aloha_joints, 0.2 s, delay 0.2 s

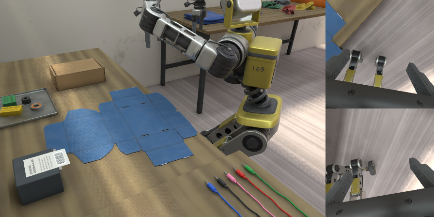R joints -5 115 17 110 117 -91 25, 349 -387 186, 0 0 -100, 0 -100 0, 110. L joints 112 3 -92 69 111 -97 67, 453 -38 197, 0 0 -100, 0 -100 0, 110. Torso joints 279. Base. Camera -160 1148 607, 37 -78 -51, -90 -43 1
[1.960, 0.052, -1.613, 1.213, 1.943, -1.686, 1.177, 1.00, -0.088, 1.999, 0.289, 1.915, 2.036, -1.595, 0.431, 1.00, 0.279, 0.000, 0.000, 0.000]

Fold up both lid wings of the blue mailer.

[1.960, 0.054, -1.612, 1.215, 1.943, -1.686, 1.177, 1.00, -0.096, 2.006, 0.294, 1.914, 2.040, -1.590, 0.434, 1.00, 0.279, 0.012, 0.001, 0.210]
